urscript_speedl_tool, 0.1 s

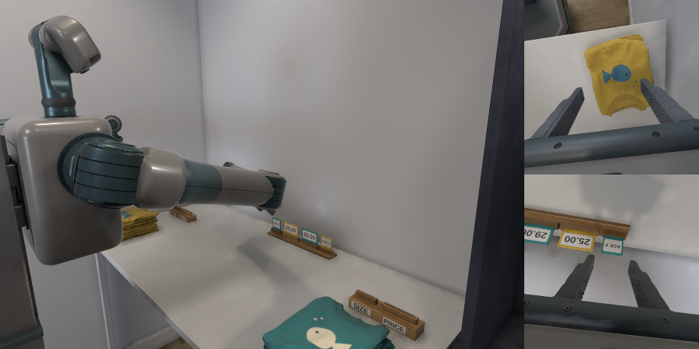R 7 452 1326, 53 71 47, -67 1 75, 61. L -618 350 1394, 0 100 -1, -67 1 74, 100. Base. Camera 582, 0 22 98, 100 2 0

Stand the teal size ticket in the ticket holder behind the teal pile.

speedl(in_tool([0.017, 0.008, 0.018, 0.00, 0.00, 0.00]), a=5) # right
rq_move(134) # right
speedl(in_tool([0.000, 0.000, 0.000, 0.00, 0.00, 0.00]), a=5) # left
rq_move(55) # left
set_base([0.000, 0.000, 0.00])
